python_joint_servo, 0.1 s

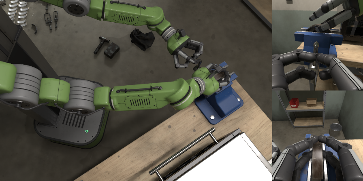R joints -11 30 16 59 54 -66 67, 755 62 151, 60 61 -51, 71 -70 -1, 0, tips 18 -5 146, 18 8 146, -18 8 146, -18 -9 147. L joints 9 -15 66 28 101 -52 7, 676 115 94, 79 -58 -17, -59 -81 0, 0, tips 1 -16 137, 18 -11 108, -18 -11 108, -18 11 108. Torso joints 791. Camera 531 -352 979, -7 33 -94, 98 20 0
right.servo_j([-0.194, 0.517, 0.279, 1.031, 0.941, -1.153, 1.176])
right.gripper.move(0.000)
right.move_thumb(0.018, -0.005, 0.146)
right.move_index(0.018, 0.008, 0.146)
right.move_middle(-0.018, 0.008, 0.146)
right.move_ring(-0.018, -0.009, 0.147)
left.servo_j([0.154, -0.269, 1.144, 0.494, 1.766, -0.899, 0.119])
left.gripper.move(0.000)
left.move_thumb(0.001, -0.016, 0.137)
left.move_index(0.018, -0.011, 0.108)
left.move_middle(-0.018, -0.011, 0.108)
left.move_ring(-0.018, 0.011, 0.108)
torso.move(0.791)

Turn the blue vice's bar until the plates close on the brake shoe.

right.servo_j([-0.191, 0.524, 0.279, 1.019, 0.944, -1.151, 1.172])
right.move_thumb(0.018, -0.002, 0.144)
right.move_index(0.018, 0.004, 0.144)
right.move_middle(-0.018, 0.003, 0.144)
right.move_ring(-0.018, -0.003, 0.144)
left.servo_j([0.092, -0.299, 1.069, 0.534, 1.837, -0.841, 0.004])
left.move_thumb(0.000, 0.003, 0.146)
torso.move(0.790)
